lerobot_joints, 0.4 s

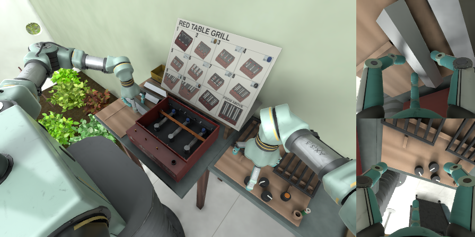R joints 103 49 -113 107 -112 89 -50, 479 -269 102, 0 0 -100, -18 -98 0, 127, tips 0 -72 146, 62 36 146, -62 36 147. L joints 85 60 -105 106 -123 86 18, 452 350 17, 0 0 -100, 100 -7 0, 55, tips 0 43 146, 25 -18 140, -26 -18 140. Torso joints 400. Base. Camera 147 -286 676, 44 47 -77, 67 -74 -7
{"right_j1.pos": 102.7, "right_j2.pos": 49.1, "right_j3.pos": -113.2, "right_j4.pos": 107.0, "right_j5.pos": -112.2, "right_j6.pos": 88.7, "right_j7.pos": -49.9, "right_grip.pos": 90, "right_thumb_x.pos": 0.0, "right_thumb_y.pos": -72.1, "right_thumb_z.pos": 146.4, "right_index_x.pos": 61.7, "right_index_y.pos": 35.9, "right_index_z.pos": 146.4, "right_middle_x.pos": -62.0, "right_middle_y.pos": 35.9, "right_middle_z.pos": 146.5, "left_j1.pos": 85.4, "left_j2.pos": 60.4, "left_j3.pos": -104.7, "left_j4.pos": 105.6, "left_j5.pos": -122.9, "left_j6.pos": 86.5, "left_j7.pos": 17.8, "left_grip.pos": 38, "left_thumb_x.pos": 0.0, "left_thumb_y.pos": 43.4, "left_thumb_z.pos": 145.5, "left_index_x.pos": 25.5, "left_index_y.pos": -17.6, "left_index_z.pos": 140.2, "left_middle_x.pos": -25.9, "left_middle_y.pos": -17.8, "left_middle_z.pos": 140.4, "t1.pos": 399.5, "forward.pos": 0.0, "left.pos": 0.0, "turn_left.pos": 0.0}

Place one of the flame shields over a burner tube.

{"right_j1.pos": 102.6, "right_j2.pos": 49.1, "right_j3.pos": -113.2, "right_j4.pos": 106.9, "right_j5.pos": -112.2, "right_j6.pos": 88.7, "right_j7.pos": -49.9, "right_grip.pos": 90, "right_thumb_x.pos": 0.0, "right_thumb_y.pos": -71.6, "right_thumb_z.pos": 146.2, "right_index_x.pos": 62.1, "right_index_y.pos": 36.0, "right_index_z.pos": 146.3, "right_middle_x.pos": -62.4, "right_middle_y.pos": 36.1, "right_middle_z.pos": 146.4, "left_j1.pos": 92.5, "left_j2.pos": 61.2, "left_j3.pos": -103.4, "left_j4.pos": 108.7, "left_j5.pos": -121.2, "left_j6.pos": 94.7, "left_j7.pos": 16.7, "left_grip.pos": 28, "left_thumb_x.pos": 0.0, "left_thumb_y.pos": 27.2, "left_thumb_z.pos": 141.7, "left_index_x.pos": 23.5, "left_index_y.pos": -6.6, "left_index_z.pos": 137.2, "left_middle_x.pos": -22.5, "left_middle_y.pos": -6.1, "left_middle_z.pos": 137.4, "t1.pos": 399.6, "forward.pos": -0.1, "left.pos": 0.0, "turn_left.pos": 0.0}
